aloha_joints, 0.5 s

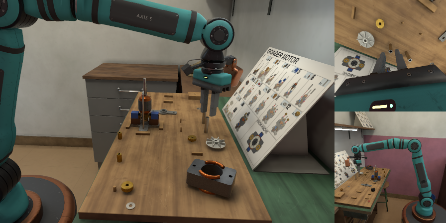R joints -15 14 88 0 78 -37, 771 191 96, 0 0 -100, -79 62 0, 27. Camera 807 -484 357, -22 90 -38, 97 25 2
[-0.263, 0.240, 1.528, -0.002, 1.370, -0.642, 0.24]

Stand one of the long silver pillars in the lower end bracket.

[-0.263, 0.243, 1.558, -0.002, 1.337, -0.642, 0.24]
